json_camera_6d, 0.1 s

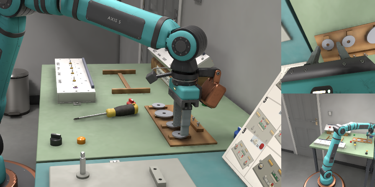R 107 87 1062, -4 95 31, -22 -31 92, 54. Base. Camera 448, 4 -95 -31
{"arm": {"position": [0.107, 0.087, 1.062], "rotation": [-0.974, 0.030, -0.223, -0.221, -0.310, 0.925], "gripper": 0.054}, "base": [0.000, 0.000, 0.000]}

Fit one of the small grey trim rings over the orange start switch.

{"arm": {"position": [0.106, 0.099, 1.065], "rotation": [-0.974, 0.030, -0.223, -0.221, -0.310, 0.925], "gripper": 0.054}, "base": [0.000, 0.000, 0.000]}
